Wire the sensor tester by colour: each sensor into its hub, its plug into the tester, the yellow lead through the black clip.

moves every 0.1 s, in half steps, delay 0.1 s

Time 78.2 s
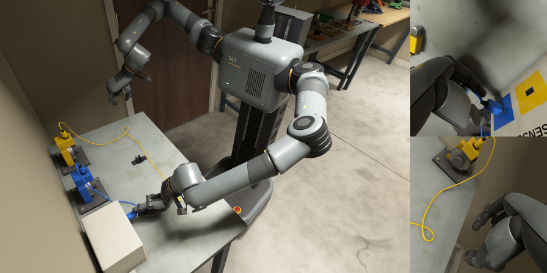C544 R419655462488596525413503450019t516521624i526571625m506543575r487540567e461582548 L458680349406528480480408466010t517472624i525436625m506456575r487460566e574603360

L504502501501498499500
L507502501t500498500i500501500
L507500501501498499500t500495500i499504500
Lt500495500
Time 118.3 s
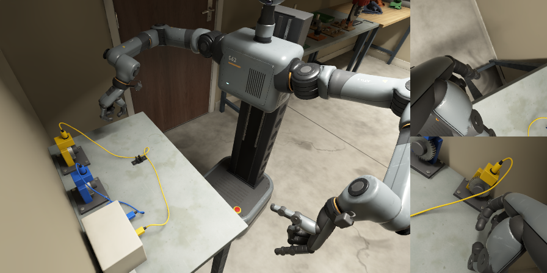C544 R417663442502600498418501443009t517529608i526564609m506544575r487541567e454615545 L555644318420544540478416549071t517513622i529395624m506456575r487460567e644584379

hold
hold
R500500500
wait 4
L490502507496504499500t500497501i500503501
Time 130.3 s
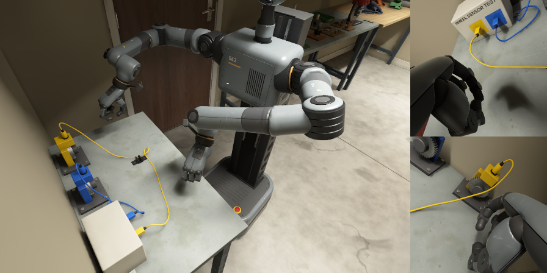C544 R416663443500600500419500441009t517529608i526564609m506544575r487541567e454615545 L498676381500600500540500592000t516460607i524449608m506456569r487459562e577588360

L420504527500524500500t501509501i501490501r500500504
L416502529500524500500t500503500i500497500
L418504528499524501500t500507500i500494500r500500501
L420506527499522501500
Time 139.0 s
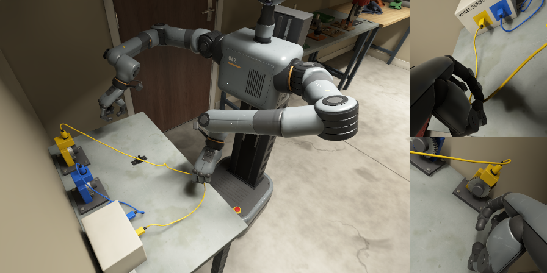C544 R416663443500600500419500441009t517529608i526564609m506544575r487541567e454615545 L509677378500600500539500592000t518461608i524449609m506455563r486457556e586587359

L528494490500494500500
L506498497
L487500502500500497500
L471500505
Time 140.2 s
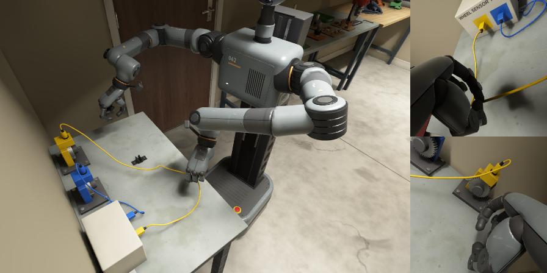C544 R416663443500600500419500441009t517529608i526564609m506544575r487541567e454615545 L502676379500600500535500594000t518461608i524450609m506455563r486457556e579588360

hold
hold
hold
R508498488500498500500
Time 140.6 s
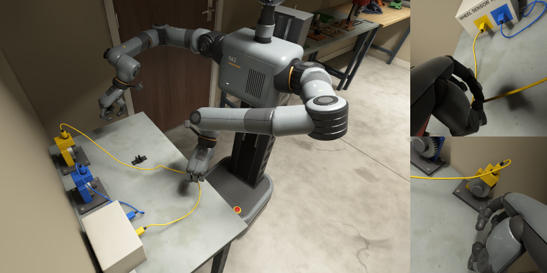C544 R416663443500600500419500441009t517529608i526564609m506544575r487541567e454615545 L502676379500600500535500594000t518461608i524450609m506455563r486457556e579588360

R520498472500494500500
R535496453500488500500
R545496436500482500500
R552494426500480500500
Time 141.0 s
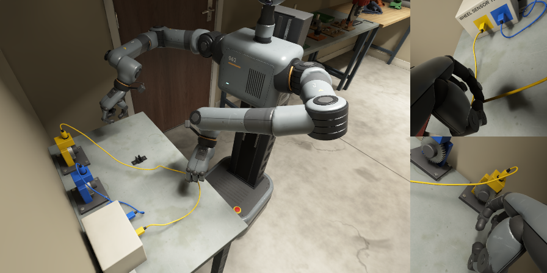C544 R420663437500600500422500437009t517529608i526564609m506544575r487541567e452617541 L502676379500600500535500594000t518461608i524450609m506455563r486457556e579588360

R556494421500480500500e479542434
R557494420500480500500e481542429
R558496423500480500500e484534426
R552500428500484500500e489528430
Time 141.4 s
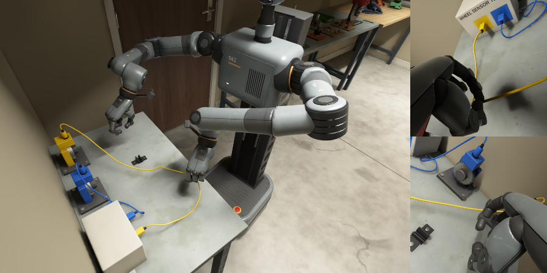C544 R432662420500600500432500426009t517529608i526564609m506544575r487541567e447626527 L502676379500600500535500594000t518461608i524450609m506455563r486457556e579588360

R548504433500488500500e493526431
R544510440
R538514450
R527512465497498500500
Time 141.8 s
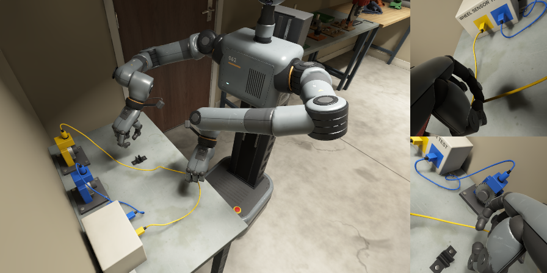C544 R442663406500600501439501421009t517529608i526564609m506544575r487541567e445631512 L502676379500600500535500594000t518461608i524450609m506455563r486457556e579588360

R517508478
R508504488500500500500
hold
hold
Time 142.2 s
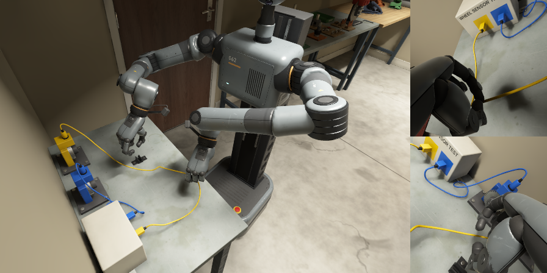C544 R446664400500600500440500420009t517529608i526564609m506544575r487541567e445633506 L502676379500600500535500594000t518461608i524450609m506455563r486457556e579588360

hold
hold
R500506497
R502514491
R504528484
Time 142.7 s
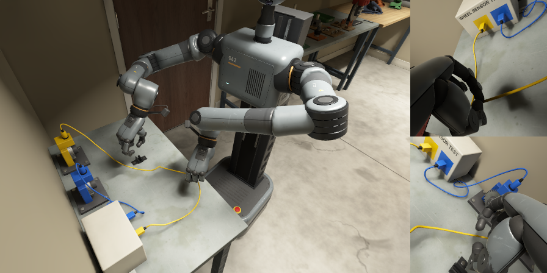C544 R446665400500600500440500420009t517529608i526564609m506544575r487541567e446633506 L502676379500600500535500594000t518461608i524450609m506455563r486457556e579588360

R505536477
R507542474
R507544474e512524478
R506544479e512524484
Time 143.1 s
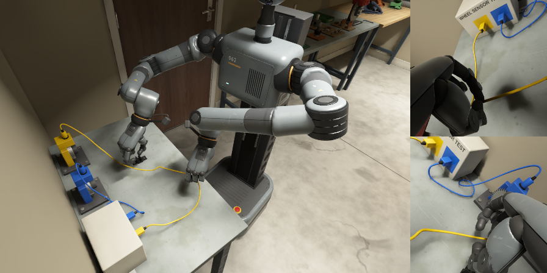C544 R447672395500600501440501420009t517529608i526564609m506544575r487541567e447636503 L502676379500600500535500594000t518461608i524450609m506455563r486457556e579588360

R505540483e511520488
R502534491
R501528496
R500520500
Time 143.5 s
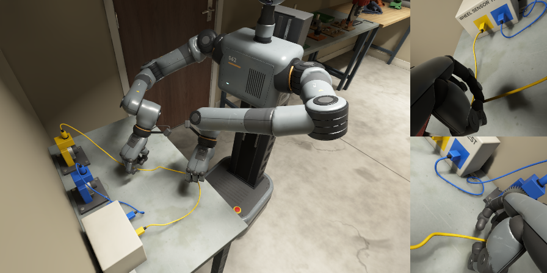C544 R448681391500600501440501420009t517529608i526564609m506544575r487541567e449640500 L502676379500600500535500594000t518461608i524450609m506455563r486457556e579588360

R500512500
R500506500
hold
hold
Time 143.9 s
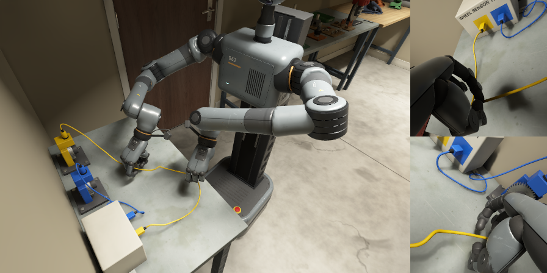C544 R448684391500600500440500420009t517529608i526564609m506544575r487541567e449641500 L502676379500600500535500594000t518461608i524450609m506455563r486457556e579588360

hold
Rt500504500i500495500
hold
Ri500495500
Rt500502500i500495500
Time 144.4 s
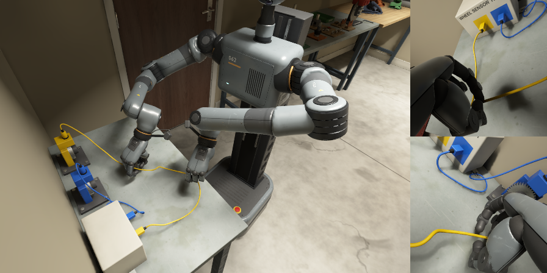C544 R448684391500600500440500420003t517532608i525560609m506544575r487541567e449641500 L502676379500600500535500594000t518461608i524450609m506455563r486457556e579588360

Rt500502500i500495500
Rt500502500i500495500
Rt500503500i500495500
Rt500504500i500495500
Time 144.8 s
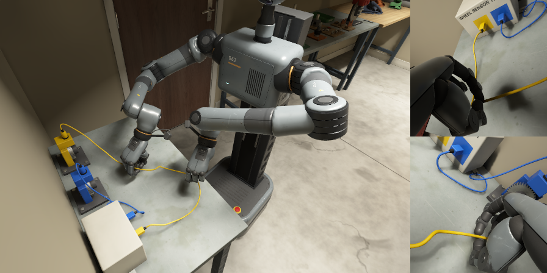C544 R448684391500600500440500420000t518534608i525554609m506544575r487541567e449641500 L502676379500600500535500594000t518461608i524450609m506455563r486457556e579588360

Rt500504500i500495500
Rt500505500i500495499
Rt500505499i500495498
Rt500503498i500497498m500500499
Rt500507496i499493495m500500497r500500498
Rt501511493i499489492r500500497
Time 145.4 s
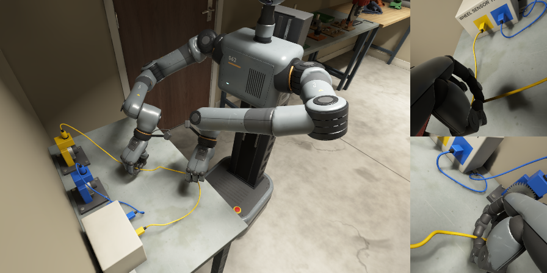C544 R448684391500600500440500420000t518537609i524551610m506544575r487541567e449641500 L502676379500600500535500594000t518461608i524450609m506455563r486457556e579588360

Rt501512493i499489492m500500497
Rt501511494m500500497r500500497
Rt501510495i499491494m500500497r500500497
Rm500500497
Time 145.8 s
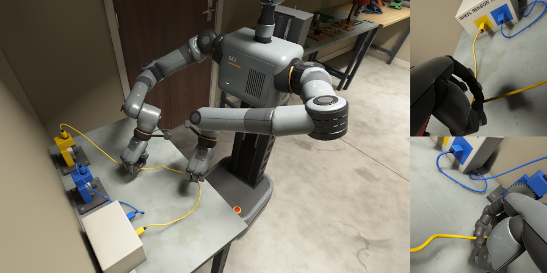C544 R448684391500600500440500420000t518539607i524548608m506544571r487541563e449641500 L502676379500600500535500594000t518461608i524450609m506455563r486457556e579588360

Rm500500497r500500497
Rm500500497
Rm500500497r500501497
Rm500500497
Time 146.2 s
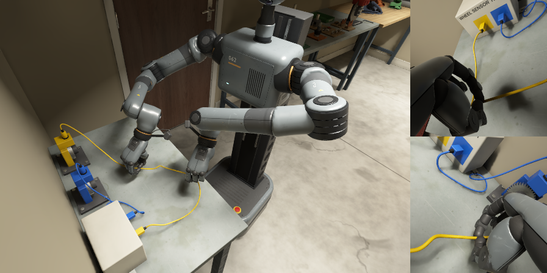C544 R448684391500600500440500420000t518539607i524548608m506544567r487541559e449641500 L502676379500600500535500594000t518461608i524450609m506455563r486457556e579588360

Rm500500497r500501498
Rm500501498r500501498
hold
hold
R495498509 L490502502500504500500
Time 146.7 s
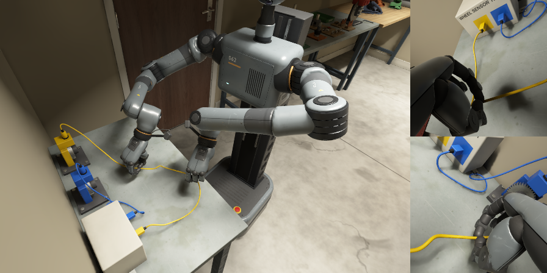C544 R448684391500600500440500420000t518539607i524548608m506545564r486542556e449641500 L502676379500600500535500594000t518461608i524450609m506455563r486457556e579588360

R489494517500504500500 L479504505499506499500
R482490532500506500500 L465506511499510499500
R475488545500508500500 L454508515500514500500
R470488554500510500500 L448510515500518500500
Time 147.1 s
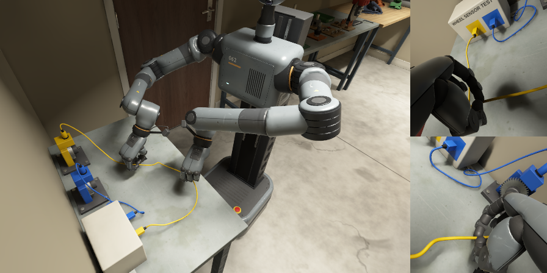C544 R445683396500600500437500422000t518539607i524548608m506545564r486543556e449640503 L496677381500600500540500591000t518461608i524450609m506455563r486457556e575589361

R468488555500510500500e498488552 L445510515500518500500
R468492555500510500500 L443510515500518500500
R468498555500510500500 L444510517500518500500
R466500555500510500500 L444508517499520501500
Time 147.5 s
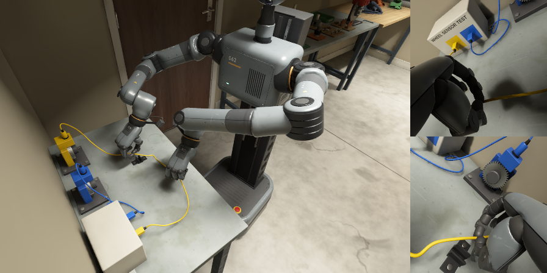C544 R439681408500600500432500427000t518539607i524548608m506545564r486543556e448637515 L484679384501600500552500585000t518461608i524449609m506455563r486457556e567592363

R467504557500510500500 L444508517500520503500
R467504557500512500500 L443510515501518501500
R467504557500512500500e509480549 L443510515500518500500
R466504555500510500500e512480546 L445510515500518500500
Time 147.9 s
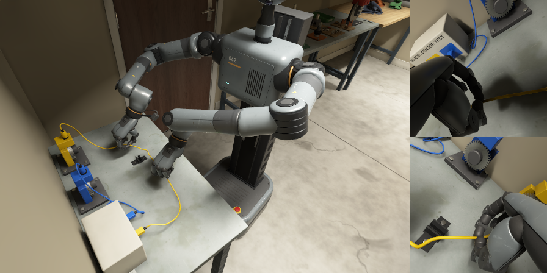C544 R432681420500600499426499433000t518539607i524548608m506545564r486543556e449632526 L472681388501600500564500577000t518462608i524449609m506455563r486457556e560595366

R467506557501510499500 L448510515499518501500
R470504554503510500500 L450510513499516501500
R472504551501510501500 L454508512500516500500
R479502538500508500500 L465506509501512501500
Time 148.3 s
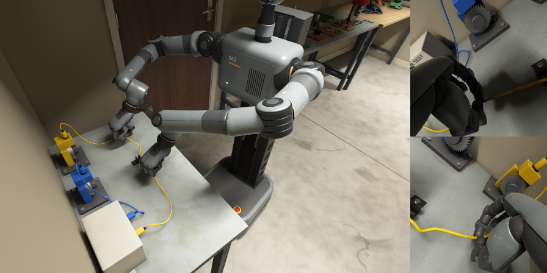C544 R425682432500600500421500439000t517539607i524548608m506545564r486543556e451626535 L461684391501600499573500568000t518462608i524449609m506455563r486457556e553598370

R485500525 L478504507500508503500
R492500512500502500500 L489502503
L497500500
hold
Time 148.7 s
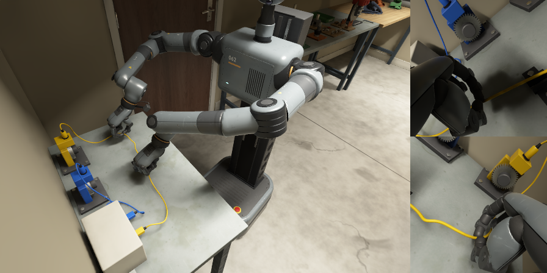C544 R422683437500600500419500441000t517539607i524548608m506545564r486543556e452622540 L456685393500600500577500564000t518462608i524449609m506455563r486457556e550600372

hold
R499500501 L501500499
R499500504 L504500496
R497500506 L505500494
R496498504 L505500494
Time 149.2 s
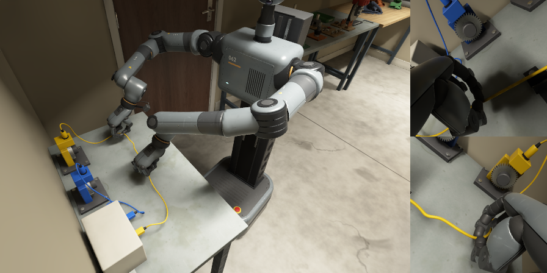C544 R422683437500600500419500441000t517539607i524548608m506545564r486543556e453622540 L457685392500600500577500564000t518462608i524449609m506455563r486457556e550600372

R495498506 L505500494
R500500500 L500500500
hold
hold
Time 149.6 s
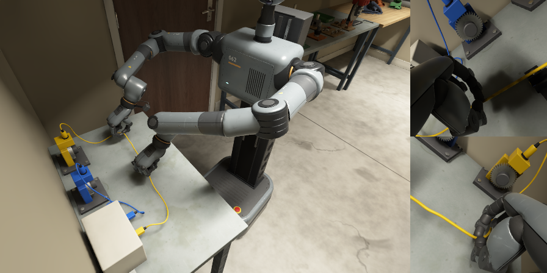C544 R422683437500600500419500441000t518539607i524548608m506545564r486543556e453622540 L457685392500600500577500564000t518461608i524450609m506455563r486457556e550600372

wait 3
R504502504 L506502503501500499500
R506506508 L510506507
R505512507 L510512507
R502518504 L506516503
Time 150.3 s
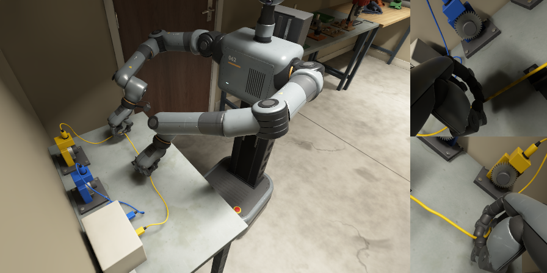C544 R422683438500600500419500441000t518539607i524548608m506545564r486543556e453621541 L458685392500600500577500564000t518461608i524449609m506455563r486457556e551600372

R500522500 L501522499
R499524499 L498526496
R497522500 L498524496
R497520500 L498518496
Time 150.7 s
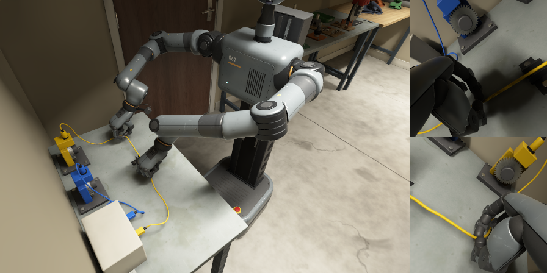C544 R422688438500600500419500441000t518539607i524548608m506545564r486543556e453623541 L458689393500600500577499564000t518461608i524449609m506455563r486457556e550602372

R503514503 L504514498
R506510505 L509510502
R502506504 L506506500
R497502500 L500504497
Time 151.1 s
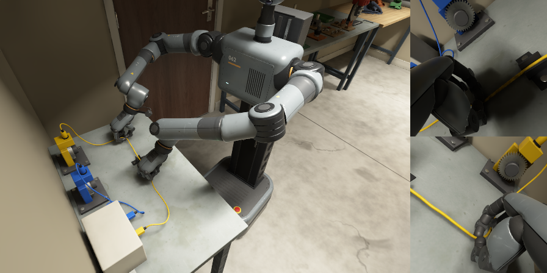C544 R423691438500600500419500441000t518539607i524548608m506545564r486543556e454625541 L459693393500600500577500564000t518461608i524449609m506455563r486457556e550604372

L498504496
hold
L501502496
hold
hold
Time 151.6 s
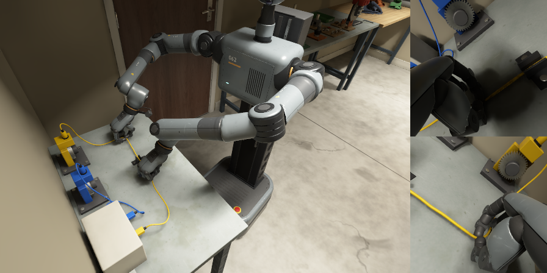C544 R423691438500600500419500441000t518539607i524548608m506545564r486543556e454625540 L459693393500600500577500564000t518462608i524450609m506455563r486457556e549604373

R501500499 L499500499
R503498497 L499500501
R503498497t501504497i500498497m500499502r500499502 L499500501t501494496i500504495m500501503r500501502
Rt500495500i501509500m500500506r500499505 Lt500505499i501493498m500502507r500501505
Rt500488501i502517501m500499510r500500507 Lt499512502i501485500m500499508r500502509
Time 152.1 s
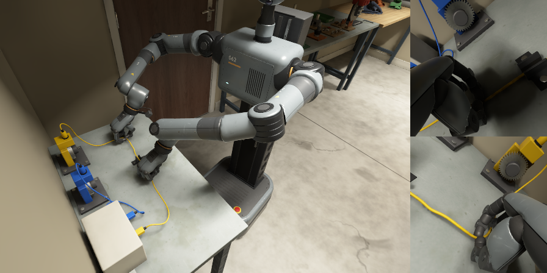C544 R423691438500600500419500441000t517539606i524549607m506544565r487542557e453625540 L458693393500600500576500564000t517461607i524449609m506456565r487458557e549604373

Rt500486502i502518502m500500509r500500507 Lt500514501i501485501m500500509r500501508
Rt500489501r500499505 Lt500509500
Rt500496501i500504501m500500502r500498504 Lt500505500i500496500
Rr500499502 Lt500501500r500500501
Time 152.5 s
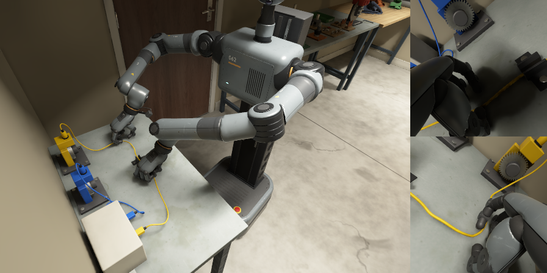C544 R423691438500600500419500441014t517525607i526568609m506544575r487541565e453625540 L458693393500600500577500564012t517474607i526433609m506456575r487459566e549604373

Rt500497500i500503500 L500498500t500503500i500497500
R499492499t500496500 L500492500t500504500i500496500
R499482499t500498500i500502500 L499482499t500503500i500498500
R500468506498500496500t500496500i500504500 L496468496504500501500t500505500i500495500
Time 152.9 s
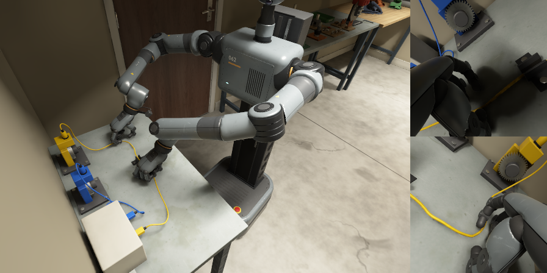C544 R423690438500600500419500441018t517522608i526570609m506544575r487540567e453625540 L458692393500600500577499564017t517477607i526430609m506456575r487459567e549604373

R501454517495502490500t500497500i500503500 L494454495511498502500t500503500i500497500
R504440531491504481500t500494500i500506500e512442538 L495440493520496505500t500505500i500494500
R506434544488506475500t500498500i500502500e520422546 L495434490529496507500t500502500i500498500
R509432549486506471500t500496500i500504500 L495432487533496509500t500504500i500496500
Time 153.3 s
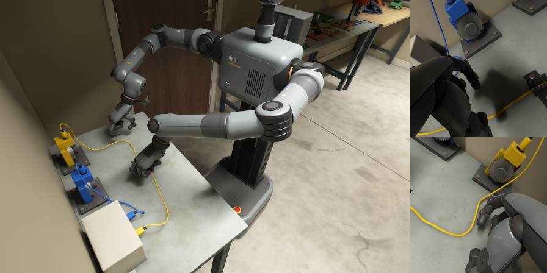C544 R424680442510599495418505443025t517518608i527575609m506544575r487540567e454617545 L457681392498599511575494566024t517482608i527425609m506456575r487459567e553600370

R510436545486504471500e536448549 L495438487531494507500e523498483
R507452534489504476500 L497454492524496506500e528504485
R503470527492504485500 L496470496517498505500
R501486514497502492500 L497486497
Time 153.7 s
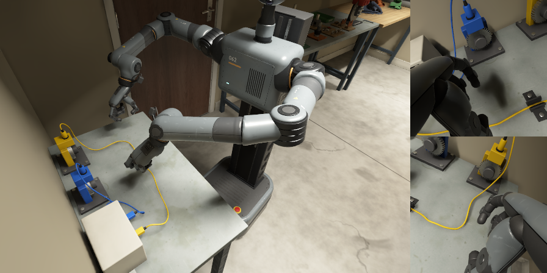C544 R426667451527595485418514445029t517515608i527577609m506544575r487540567e461605554 L456669391493595531574485566028t517484608i527423609m506456575r487459567e560600365

R500498506498500496500
R500498500
hold
hold
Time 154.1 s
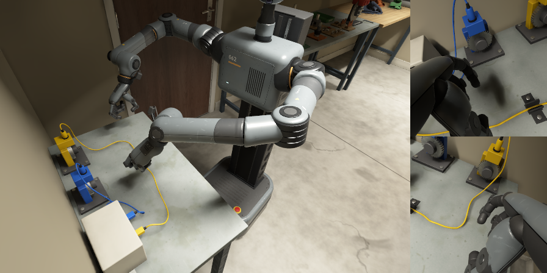C544 R426666452529594484418516444029t517515608i527578609m506544575r487540567e463607556 L455668391492594533574483566029t517484608i527423609m506456575r487459567e561600365

hold
hold
hold
hold
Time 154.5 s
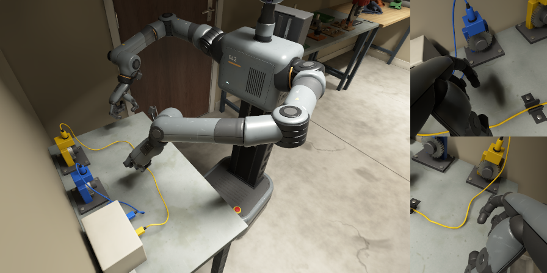C544 R426666452529594484418516444029t517515608i527578609m506544575r487540567e463607556 L455668391492594533574484566029t517485608i527423609m506456575r487459567e561600365

R500500500
hold
hold
hold
